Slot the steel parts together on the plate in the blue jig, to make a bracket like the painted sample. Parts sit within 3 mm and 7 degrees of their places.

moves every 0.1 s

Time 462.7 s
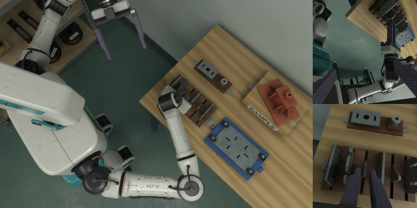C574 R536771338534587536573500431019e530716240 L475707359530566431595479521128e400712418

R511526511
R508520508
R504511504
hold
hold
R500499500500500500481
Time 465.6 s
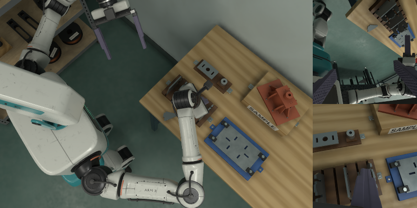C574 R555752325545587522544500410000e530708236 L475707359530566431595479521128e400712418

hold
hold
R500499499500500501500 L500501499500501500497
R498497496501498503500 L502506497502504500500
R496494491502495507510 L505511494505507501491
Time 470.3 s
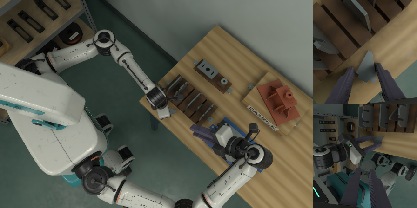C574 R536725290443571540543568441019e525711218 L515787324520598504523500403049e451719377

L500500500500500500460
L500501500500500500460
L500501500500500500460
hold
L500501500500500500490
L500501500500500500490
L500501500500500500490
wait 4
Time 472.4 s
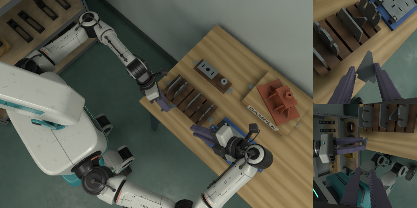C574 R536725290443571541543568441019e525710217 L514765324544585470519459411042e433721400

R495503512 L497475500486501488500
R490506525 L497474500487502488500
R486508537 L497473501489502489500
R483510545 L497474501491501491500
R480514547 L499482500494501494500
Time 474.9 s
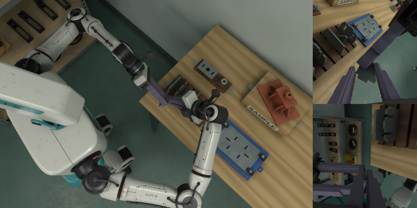C574 R514746326443571541543568441007e529718230 L512746324561560448502433425042e420728409

R500500500
hold
hold
L500500500500500500511
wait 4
R500500500
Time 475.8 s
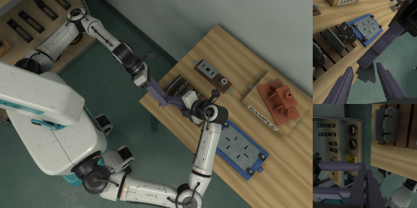C574 R514746326443571541543568441005e529718230 L512746324561560448502434425053e420728409

L496497503
L489490508
L482486518
L474486527
R504501499499502499500 L470488533
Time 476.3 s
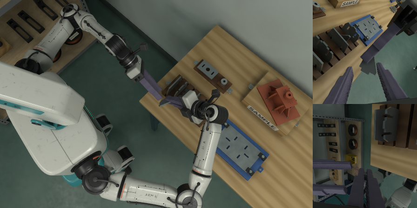C574 R514747326443571541543568441005e529718230 L504741331561560449502433425053e410726414

R511503496499505496500 L468490535
R519506492498510494500 L468490535
R525508489497514493500 L468491535e452495509
R529509488496515492500 L468492536e451495506
R530509487495516491500 L468492536e452495502
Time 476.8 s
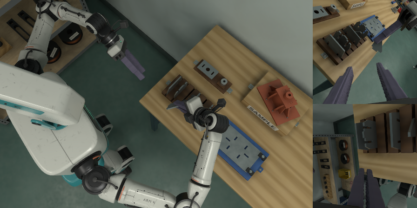C574 R525750322461579547537560429005e527717222 L486735351562560449502434425053e384724420

R530509487495516492500 L469493536
R530509486494516492500 L470493535
R530509486493516493500 L475496530
R529508486493516493500 L484501520
R529509485493516493500 L493504511
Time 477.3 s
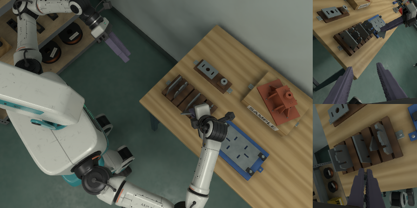C574 R542755314487588545520547414005e524714216 L472733368561560448502433425053e363722418

R529509485493516494500
R528508485493517495500 L501501500
R527508485492517495500
R527508485492516495500
R527508485492516496500
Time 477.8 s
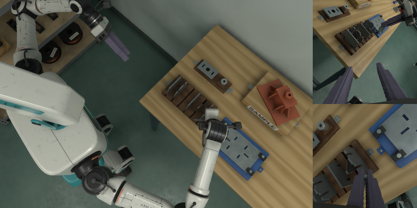C574 R557760306509594532495533406005e524713216 L472733369561560448502434425053e363722418

R526508485491517497500
R526508484491517497500
R525508484491516497500e504495512
R524508484492516498500e504493513
R524508485492517499500e505498516
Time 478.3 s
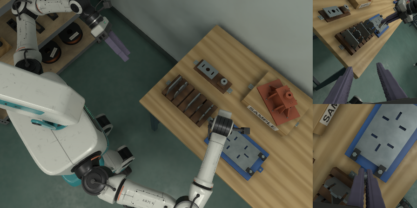C574 R571765297521597511466518408005e527711222 L472734369561560448502434425053e363722418

R524508484491517499500e505499518
R523509484491516499500
R523509484491516500500
R521510485492516500500
R518511487493514500500
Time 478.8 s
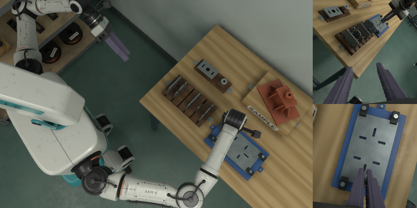C574 R584770288520597489438504422005e529711233 L472734369561560448502434425053e363722418

R513510491495510500500
R506509496498505500500
R502506499
hold
R500500500500500500500
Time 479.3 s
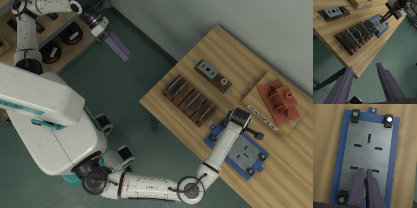C574 R588774286519597482431500428005e530712238 L472733369561560448502434425053e363722418

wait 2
R500500500
R500502499
R500503499
R500504500
R500504500
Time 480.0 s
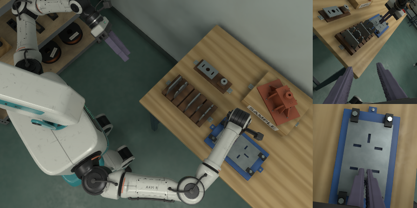C574 R588776286519597482431500428005e530713238 L472733369561560448502434425053e363722418

R500504500
R500505500
R500505500
R500503500
hold
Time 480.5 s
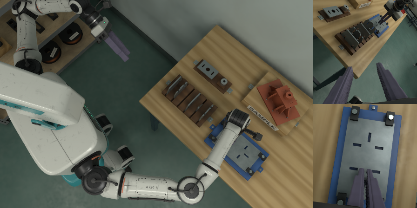C574 R588778286519597482431500428005e530714238 L472733369561560448502434425053e363722418

hold
R500501500500500501510
hold
hold
hold
hold
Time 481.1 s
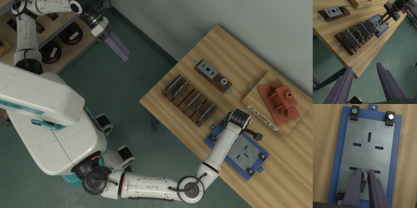C574 R588778286518597482431500428015e530714238 L472734369561560448502434425053e363722418

hold
R499493501
R497481503
R493473507499497499500
R488472510499492499500
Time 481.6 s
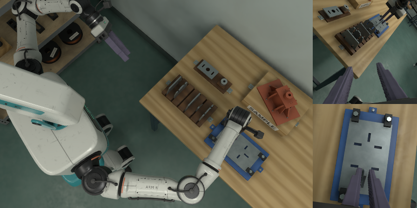C574 R586771287519597482432500426015e530711238 L472733369561560448502434425053e363722418

R485478512498487498500
R484487512498484498500
R484494511498483498500
R485495511499482498500
R484495512499481498500
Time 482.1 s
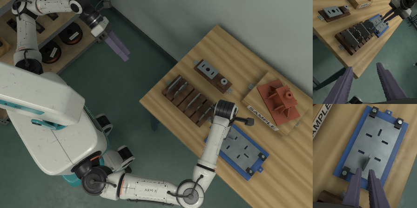C574 R579764293527595485454500411015e529709234 L472733369561560448502433425053e363722418

R484496512499482498500
R484497512499482497500
R485497512499482497500
R485497512500482498500
R484498513500482498500
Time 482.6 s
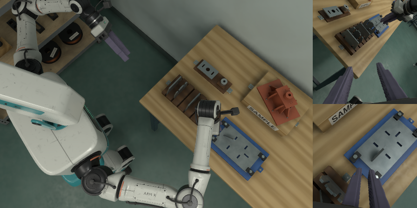C574 R569762300537593496492500400015e529708230 L472733369561560448502433425053e363722418

R484498512500482498503
R484498512500482498500e498497492
R484498513501482497500
R484498513501482497500
R483498513501482498500
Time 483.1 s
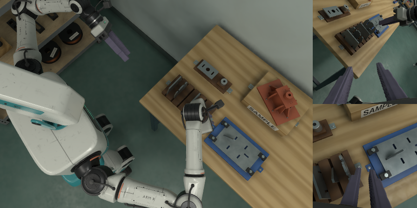C574 R560760307541591511526500404018e527708226 L472733369561560448502434425053e363722418

R484498513501482498500
R484498513501482497500
R483499514502481497500
R483500514502482498500
R484501514502482498500
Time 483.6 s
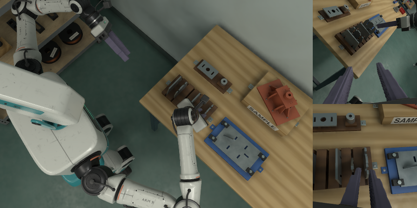C574 R552760314540588526556499417018e527709222 L472733369561560448502434425053e363722418

R487503513501484499500
R492506511501489499500
R497506508501494499500
R499504504501497500500
hold
